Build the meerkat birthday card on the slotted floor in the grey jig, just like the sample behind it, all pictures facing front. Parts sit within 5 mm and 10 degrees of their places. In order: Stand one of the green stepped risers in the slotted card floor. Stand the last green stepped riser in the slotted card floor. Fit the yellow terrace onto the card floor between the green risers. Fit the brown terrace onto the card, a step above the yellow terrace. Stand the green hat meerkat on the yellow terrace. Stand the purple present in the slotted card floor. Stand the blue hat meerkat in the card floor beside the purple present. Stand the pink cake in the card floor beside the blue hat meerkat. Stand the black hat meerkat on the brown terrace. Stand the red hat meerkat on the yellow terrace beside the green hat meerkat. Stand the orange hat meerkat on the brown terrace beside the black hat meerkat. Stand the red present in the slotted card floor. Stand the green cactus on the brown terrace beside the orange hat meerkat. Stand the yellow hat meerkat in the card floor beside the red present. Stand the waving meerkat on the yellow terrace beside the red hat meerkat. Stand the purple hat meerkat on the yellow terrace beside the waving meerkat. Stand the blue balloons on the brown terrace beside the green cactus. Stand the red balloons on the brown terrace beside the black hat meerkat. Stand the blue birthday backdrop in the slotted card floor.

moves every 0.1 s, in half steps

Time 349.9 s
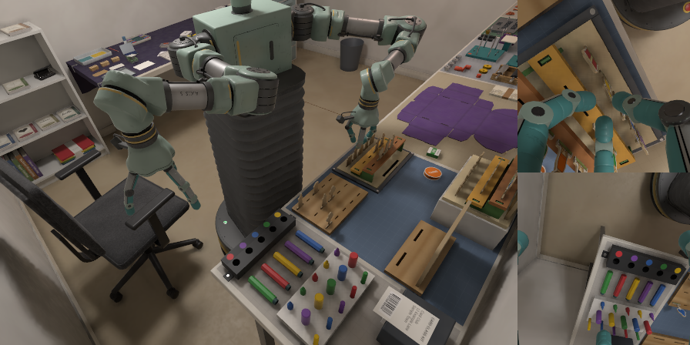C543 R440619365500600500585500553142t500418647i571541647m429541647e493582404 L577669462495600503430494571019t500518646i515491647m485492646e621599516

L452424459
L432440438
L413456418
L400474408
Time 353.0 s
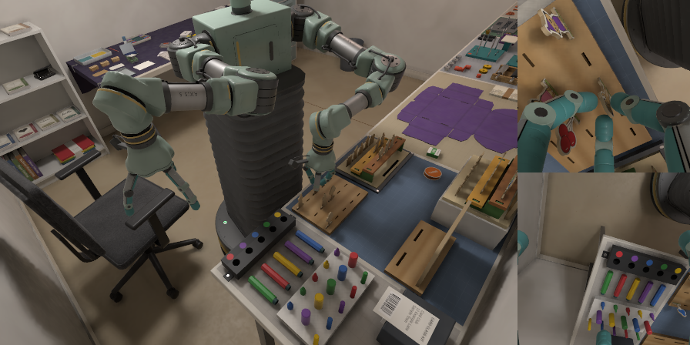C543 R440619364500600500585500553142t500418647i571541647m429541647e493582404 L536680423496600504430495571013t500515646i512493647m487493647e590609467

Lt500496500i495503499m504502500
Lt500496500i495503499m504502500
Lt500496500i495503500m504502500
Lt500501500i500499500m505503500
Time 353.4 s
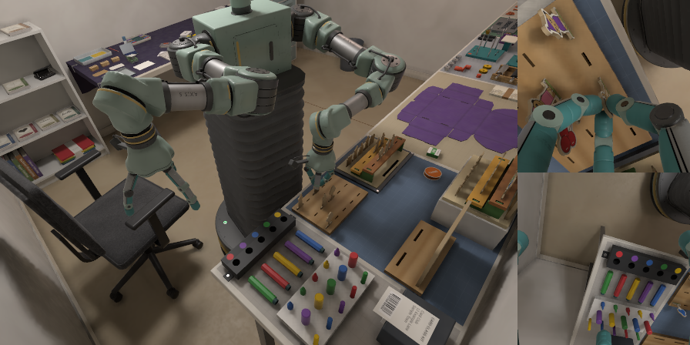C543 R440619364500600500585500553142t500418647i571541647m429541647e493582404 L536680423496600504430495571005t500512647i508495647m491495647e590609467

Li501500500m505503500
Lt500496499i496503498m503503498
Lt500489496i488508493m509506493
Lt500484492i481511488m515509488
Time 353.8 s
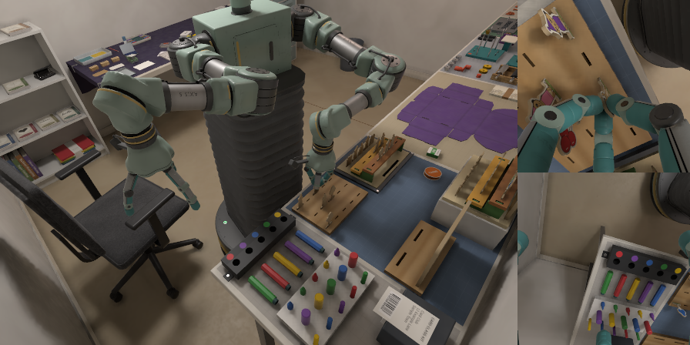C543 R440619364500600500585500553142t500418647i571541647m429541647e493582404 L536680423496600504430495571001t500511647i507496646m494496647e590609467

Lt500484491i481511487m518511487
L499498504i481511487
hold
hold
